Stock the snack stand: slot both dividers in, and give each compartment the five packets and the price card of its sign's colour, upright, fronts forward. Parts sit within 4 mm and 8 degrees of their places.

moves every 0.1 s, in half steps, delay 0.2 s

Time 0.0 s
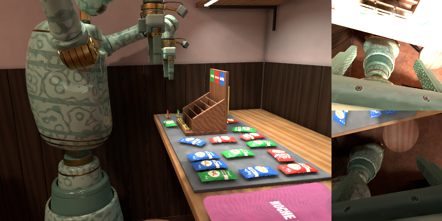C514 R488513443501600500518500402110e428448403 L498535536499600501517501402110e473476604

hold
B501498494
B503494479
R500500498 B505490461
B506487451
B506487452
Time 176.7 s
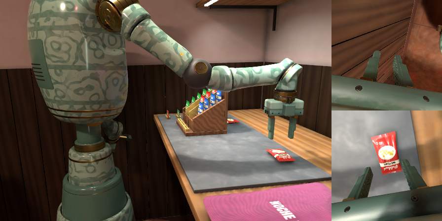C514 R592579456499600501600501505058e520522447 L417640582475580554496555417026e378550572

R503524504498500498500
R503542504
R503550504
R503546504500498498500
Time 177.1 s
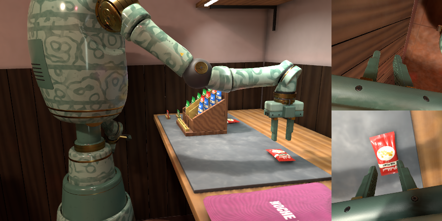C514 R592581456500600500600500505037e520522448 L417640582475580554496555417026e378550572

R500532502
R500516500
hold
hold
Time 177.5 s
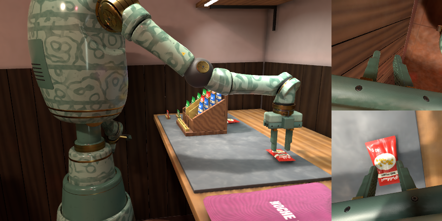C514 R593590457500600500600500506037e521522450 L417640582475580554496555417026e378550572

hold
R500502500
R500506500
R500510500
R500500500
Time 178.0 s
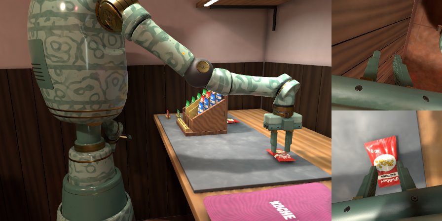C514 R593591457501600500600499506037e522522451 L417640582475580554496555417026e378550572

hold
hold
hold
hold
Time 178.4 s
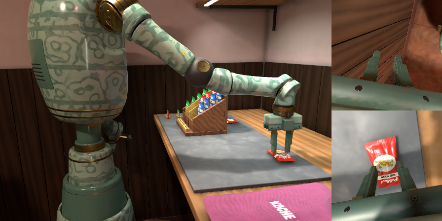C514 R593591457501600500600499506037e522522451 L417640582475580554496555417026e378550572

hold
R496500501
R486500504
R475502509
R464502515
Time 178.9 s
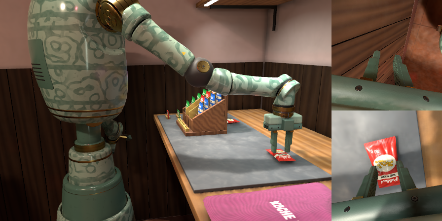C514 R593591457501600500600499506037e522522451 L417640582475580554496555417026e378550572

R456502518
R454502518
R456502516
R456502516
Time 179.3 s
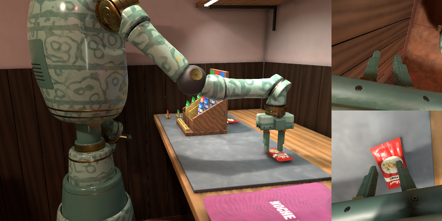C514 R586592459501600499600499506037e515528447 L417640582475580554496555417026e378550572

R456502516
R460502515
R467502512500502502500
R479502509
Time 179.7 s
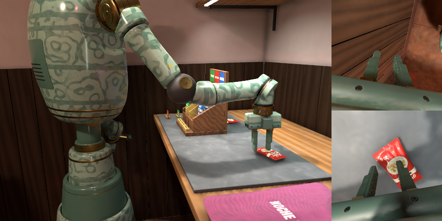C514 R579592462502600499600498506037e507534443 L417640582475580554496555417026e378550572

hold
R498502500
hold
R500498500500500500500
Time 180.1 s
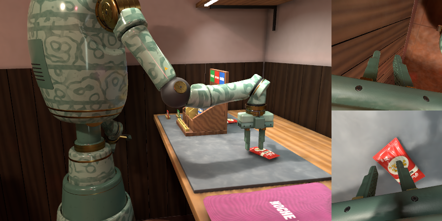C514 R573592465501600499600499505037e503536442 L417640582475580554496555417026e378550572

R500488500
R502474498500498502500
R509454491502492502500
R520440481504482501500
R537442463506468503500
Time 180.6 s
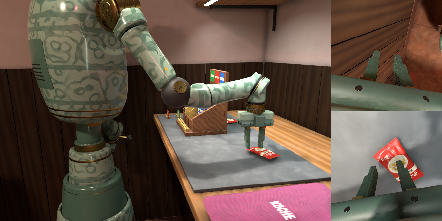C514 R573589464501600499600499506037e504535442 L417640582475580554496555417026e378550572

R552454447509454505500
R551484445511450505500
R542510452508454501500
R524524471504468499500
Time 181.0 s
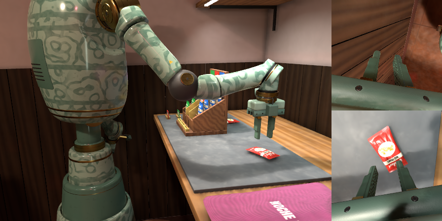C514 R579579459499600503598500522037e510529439 L417640582475580554496555417026e378550572

R512524486502482500500
R503516496
hold
hold
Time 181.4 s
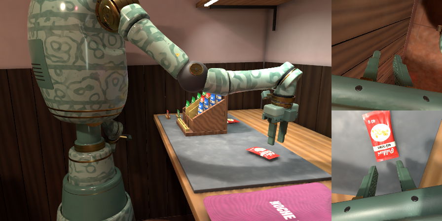C514 R586582451495600508587500549037e516523439 L417640582475580555496555417026e378550572

hold
R500512502500500500538
R501528504
R499548504
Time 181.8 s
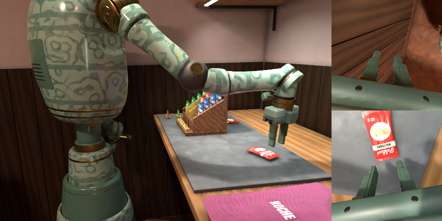C514 R586582450495600508587500550037e516523440 L417640582475580555496555417026e378550572

R499558504500498498500
R500552502
R500536502
R500518500
